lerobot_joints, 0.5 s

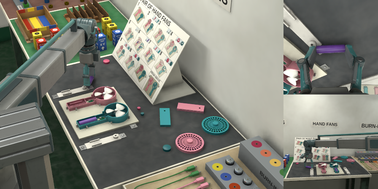R joints 37 82 202 198 0 -85 -93, 722 -504 25, -4 3 -100, 83 -56 -5, 64. Torso joints 659. Camera -844 -40 1084, 75 -33 -58, -41 -91 -1
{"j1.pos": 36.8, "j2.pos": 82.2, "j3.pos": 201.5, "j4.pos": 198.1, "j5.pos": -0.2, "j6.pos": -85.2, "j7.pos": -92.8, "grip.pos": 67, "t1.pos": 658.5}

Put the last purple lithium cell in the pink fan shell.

{"j1.pos": 37.0, "j2.pos": 84.4, "j3.pos": 182.9, "j4.pos": 179.6, "j5.pos": 0.2, "j6.pos": -86.9, "j7.pos": -83.3, "grip.pos": 59, "t1.pos": 658.6}
